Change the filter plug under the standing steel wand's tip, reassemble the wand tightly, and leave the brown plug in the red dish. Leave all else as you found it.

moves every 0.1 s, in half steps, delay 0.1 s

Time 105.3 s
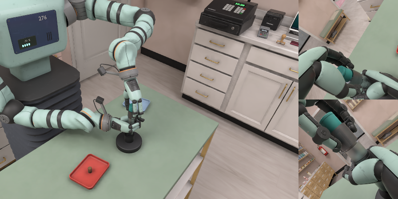C537 R507641404583500555555500417000t517551594i518533558m504532556e385648409 L497626396498600500427499569034t513484605i520438605m506437605e499574482

L498496501503392497500e457456409
L497496499503392497500e445448406
L498494501504392499500
L496494501504400499500e429458414
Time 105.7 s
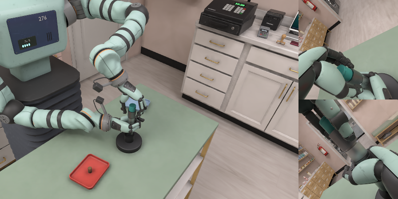C537 R507641404583500555555500417000t517551594i518533558m504532556e385648409 L497626396499600499400499493034t513484605i520438605m506437605e489565463

L494498502506410498500e407436412
L498494501502432499500e409442429
L501486497499466498500
L500490500499492498500
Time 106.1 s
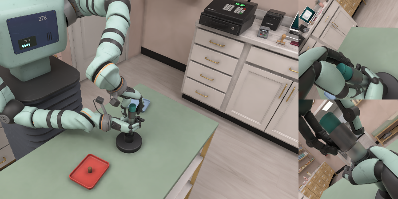C537 R507641404584500555555500416000t517551594i518533558m504532556e385647409 L497626396500600500421500439034t513484605i520438605m506437605e473554450

hold
hold
L498496501500502500500t500494500i500505500m500506500
L496496500500504500500
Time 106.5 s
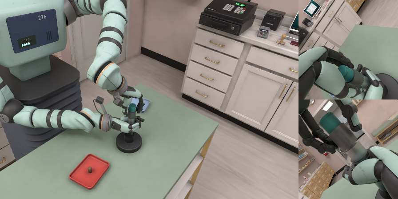C537 R507641404583500555555500417000t517551594i518533558m504532556e385647409 L497626396500600500421500438033t513484605i520438605m506438605e473554450

Lt500494500i500505500m500506500
Lt500495500i500505500m500506500
Lt500499500i499500500m500501500
Lt501492498i499503499m500504498
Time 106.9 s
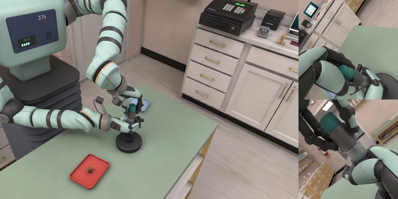C537 R507641404583500555555500417000t517551594i518533558m504532556e385647409 L497626396500600500420500440024t513479605i520443605m506444606e474554450

L498498501500502500500t501484495i499506498m499507496
L498498501500506500500t502480494i499509498m499509496
L498498501500532500500t502482494i499509498
L501496502500564500500t502481494i499510497m500510496
L499498503500586500500m500509497
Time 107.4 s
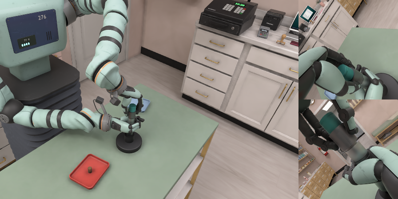C537 R507641404583500555555500417000t517551594i518533558m504532556e385647409 L497626395500600500411500455021t513477604i520443605m505444605e478552455

L498498501500600500500
L498498501500606500500
L498498501498608501500
L497498499499608503500
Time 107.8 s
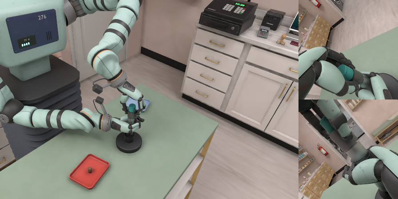C537 R507641404583500555555500417000t517551594i518533558m504532556e385647409 L497626396500600501404500528020t513477604i520444605m505445605e492554472

L497498499500608500500e547534585
L498498501498608501500
L497498499499608503500
L497498499499604503500
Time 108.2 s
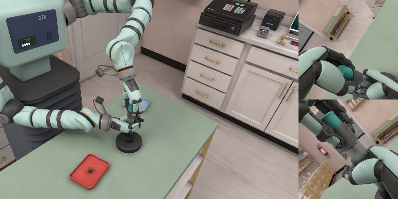C537 R506641404584500555555500416000t517551594i518533558m504532556e385648409 L497626396500600501455499590020t513477604i521444605m505445605e500561487

L499498498498600501500e515572522
L499498498498600501500
L497498499498606501500
L496498500500608500500
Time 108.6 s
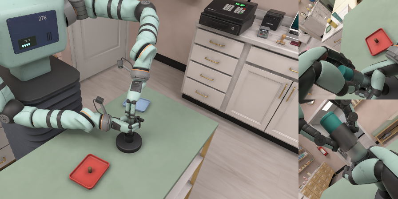C537 R507641404584500555555500416000t517551594i518533558m504532556e385648409 L497626396500600501531499595020t513477604i521444605m505445605e501576488

L493498499500608500500
L493496499500598500500
L495496498500584500500e448522407
L496498500502552499500
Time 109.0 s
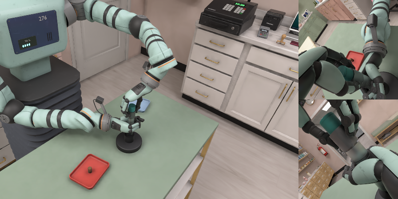C537 R507641404584500555555500416000t517551594i518533558m504532556e385648410 L497626395499600499588501547020t513477604i521444605m505445605e493583470

L494498502504520499500
hold
hold
L496496501501496497500t500484495i498508498m500507497
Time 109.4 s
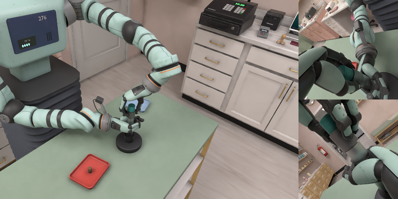C537 R506641404584500555555500416000t517551594i518533558m504532556e385648410 L496626396499600500594501533020t513478605i521444605m505445605e491583467

L496496500501492497500t500493498i499503499m500503499e502512506
L496498501501482497500t501500500i500499500m500499500
L498498501502466499500t500501500
L498496501502436499500t501501500i501498500m500498500
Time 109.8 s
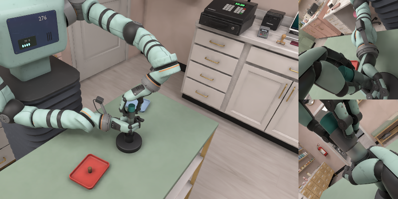C537 R507641404584500555555500416000t517551594i518533558m504532556e385648410 L496626395500600500590500543024t513480605i520443605m505444605e494586471

L498498501501406497500t501501500i500497500m500498500
L498498501500394500500t501503500i500495500m500495500
L498498501498392501500t500504500m500495500e523488568
L498498501497390499500m500496500
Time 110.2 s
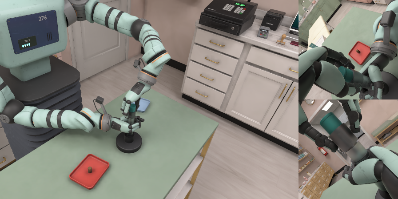C537 R507641404584500555555500416000t517551594i518533558m504532556e385648409 L497626396500600501542499591030t513482605i520439605m505440605e501585489

L497496499497392499500t500501500
L497496499500392500500
L497496499500392500500
L497496499499390498500
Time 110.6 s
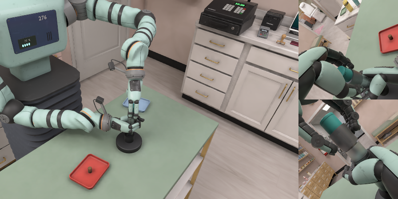C537 R507641404583500555555500417000t517551594i518533558m504532556e385648409 L497626396499600501461499592034t513484605i520438605m505438605e502577489

L499496498501390497500
L499496498501392497500
L497496499501392497500
L497496499503390497500e445452406
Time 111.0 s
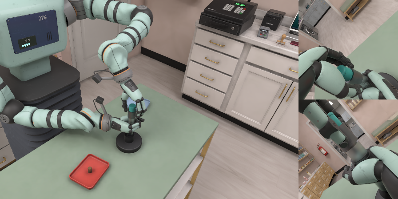C537 R507641404583500555555500417000t517551594i518533558m504532556e385648409 L497627396498600499406498534034t513484605i520438605m505437605e495570473

L498496501503392497500
L498494501503400497500e432462415
L496498501506410498500e407436414
Re501498491 L498492501504432499500e408436427
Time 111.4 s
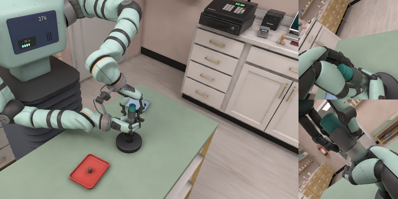C537 R507641404584500555555500416000t517551594i518533558m504532556e385648409 L496627396498600500409499457034t513484605i520438605m505437605e479558454

L501484497499468496500e449468464
L499490498499492498500
hold
hold
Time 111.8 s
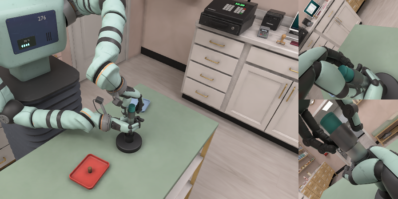C537 R507641404583500555555500417000t517551594i518533558m504532556e385648409 L497626396500600500422500438034t513484605i520438605m505437605e473554450

L499498503500502500500t500494500i500504501m500505500
L496498501500504500500
L498496501t500494500i500505500m500505500
Lt500495500i500507500m500505500
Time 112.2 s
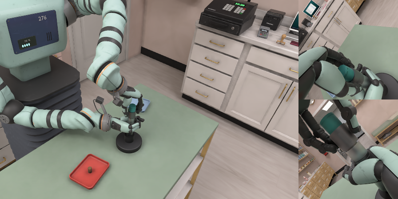C537 R507641404583500555555500417000t517551594i518533558m504532556e385648409 L497626396500600500421500439026t513480605i520441606m505442605e473554450

Lt499500500i500507500m500505500
L498498501500502500500t500498499i499502499m500501499
Lt500490497i499504498m500503498
L498498501500506500500t501482495i499506497m500505497
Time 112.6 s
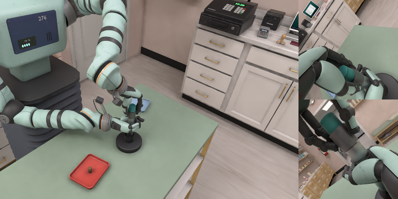C537 R507641404583500555555500417000t517551594i518533558m504532556e385648409 L497626396500600500420500440023t513480605i520444606m505444605e473554450

L498496501500532500500t502479493i499510497m500508497
L498496501500562500500t502480494m500508497
L498496501500586500500
L498496501500602500500i498510497
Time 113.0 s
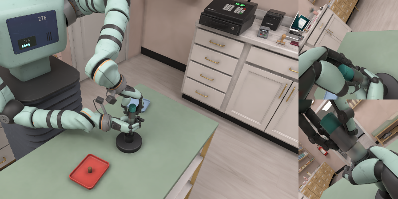C537 R507641404584500555555500416000t517551594i518533558m504532556e385648409 L497626396500600500405500469020t513477604i521444605m505445605e480551458

L498496501498608501500
L500498500498606501500
L498498501498606501500
L498496501498608501500
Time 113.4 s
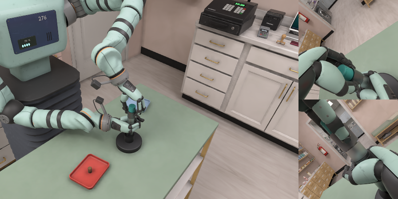C537 R507641404583500555555500417000t517551594i518533558m504532556e385648409 L497626396500600501412500547020t513477604i521444605m505444605e494555476

L497496499498608501500
L497498499500608500500
L497498499500604500500
L497496499499600503500e514566524
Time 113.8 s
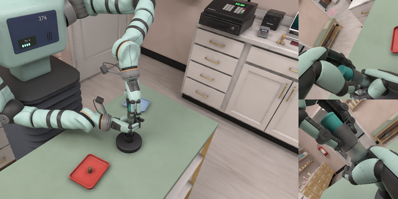C537 R507641404584500555555500416000t517551594i518533558m504532556e385648409 L497626396501600501475499597020t513477604i521444605m505444605e501563489

L499498498499600503500
L497498499498606501500
L496496500498608501500
L493496499500608500500
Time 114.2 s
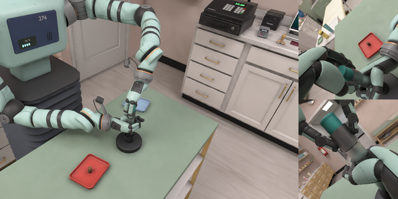C537 R507641404584500555555500416000t517551594i518533558m504532556e385648409 L497626396500600500550500587020t513477604i521444605m505444605e500579484

L493496499500598500500
L493496499500584500500e449522406
L494496500501552497500
L494498502503520497500
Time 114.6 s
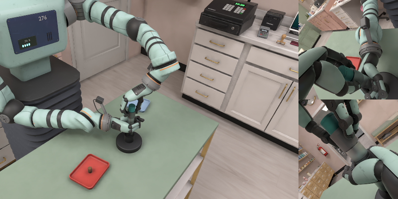C537 R507641404584500555555500416000t517551594i518533558m504532556e385648410 L496626395498600499593502537020t513477604i521445605m505445605e492584468

hold
hold
L498496501501498497500t502483495i498508498m500507498
L497496499501492497500t501493498i499503499m500503499e501512502
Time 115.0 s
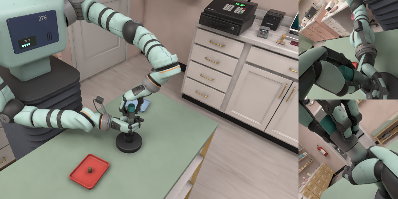C537 R506641404584500555555500416000t517551594i518533558m504532556e385648410 L496626396499600499594501533020t513477604i521445605m505445605e492583467

L496496500501482497500t500501500i500499500m500499500
L496496501502466499500t500501500
L498498501502434499500t500501500i500498500m500498500
L500498500502406499500t501501500i500497500m500497500
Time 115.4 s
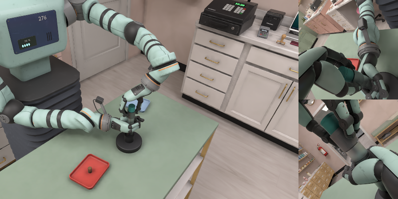C537 R507641404584500555555500416000t517551594i518533558m504532556e385648409 L496626395500600500585500553024t512480605i521443605m505444605e496587476

L499498503500394500500t501503500i500495500m500495500
L498498501497392499500t501504500m500495500e524488570
L497496499497392499500t500503500i500497500
L496496500500392500500
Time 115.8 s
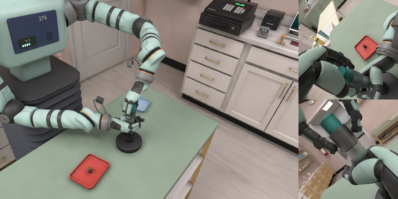C537 R507641404584500555555500416000t517551594i518533558m504532556e385648409 L497627396500600501522499598032t513484605i521439605m505438605e502583491

L496498500500392500500
L499498498499392498500
L499496498499390498500
L499496498499390498500
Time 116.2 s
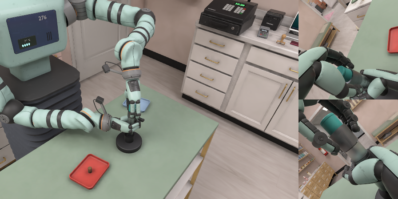C537 R507641404583500555555500417000t517551594i518533558m504532556e385648409 L497627396499600501443499582034t513484605i521438605m505437605e501575485

L500496500501392497500
L498496501503392497500
L497496499503390497500e444450404
L497494499503392497500
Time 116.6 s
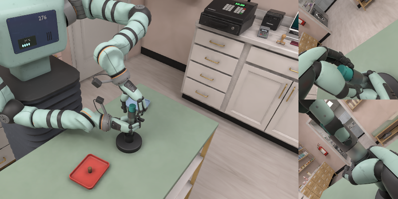C537 R507641404583500555555500417000t517551594i518533558m504532556e385648409 L497627396498600499401498514034t513484605i521438605m505437605e492567468

L498494501503400497500e432462415
L495498504506410500500e409438412
Re501498493 L498494501504432499500e409438429
L501484497499468496500
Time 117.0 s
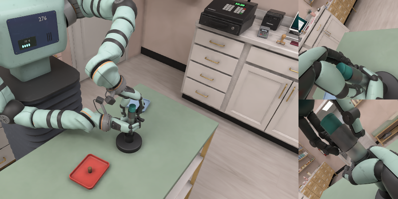C537 R507641404584500555555500416000t517551594i518533558m504532556e385649409 L496628396499600501417499445034t513484605i521438605m505437605e475555451

L500490500499492498500
L501496502
hold
L498496501500502500500t500493500i499505500m500505500
